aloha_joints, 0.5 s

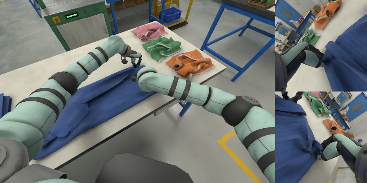R joints 75 15 -68 86 72 -128 147, 522 31 816, 2 -1 -100, 91 -41 2, 9, tips 13 24 105, 18 45 106, 3 45 106. L joints 64 38 -38 61 91 -68 -6, 667 174 817, 2 -1 -100, -70 71 -2, 7, tips 13 -26 106, 18 -45 106, 4 -46 106. Torso joints 199. Base. Head 14 46. Camera 161 20 1307, 53 17 -83, 24 -97 -4
[1.112, 0.656, -0.671, 1.070, 1.580, -1.179, -0.099, 0.09, 0.013, -0.026, 0.106, 0.018, -0.045, 0.106, 0.004, -0.046, 0.106, 1.304, 0.261, -1.183, 1.508, 1.263, -2.232, 2.573, 0.11, 0.013, 0.024, 0.105, 0.018, 0.045, 0.106, 0.003, 0.045, 0.106, 0.199, 0.000, 0.000, 0.000, 0.250, 0.801]

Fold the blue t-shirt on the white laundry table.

[1.111, 0.652, -0.672, 1.060, 1.580, -1.179, -0.105, 0.00, 0.015, -0.050, 0.096, 0.016, -0.030, 0.100, 0.004, -0.037, 0.102, 1.299, 0.261, -1.188, 1.505, 1.255, -2.220, 2.568, 0.00, 0.015, 0.048, 0.097, 0.017, 0.030, 0.100, 0.004, 0.041, 0.102, 0.198, 0.000, 0.000, 0.000, 0.249, 0.801]
